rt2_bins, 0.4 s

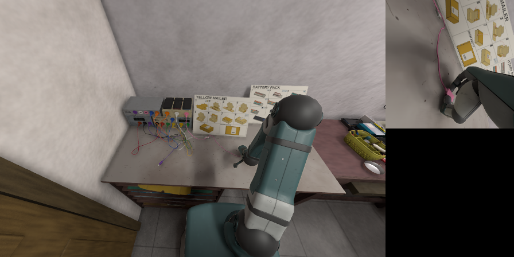R 476 -147 -1, 7 -37 -93, 99 12 2, 5, tips 18 32 106, 18 60 108, 7 44 67. Base. Camera 19 176 757, 68 3 -74, 4 -100 0

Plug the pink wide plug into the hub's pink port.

0 131 127 131 60 112 181 246 128 127 128 128 129 128 128 128 128 128 128 128
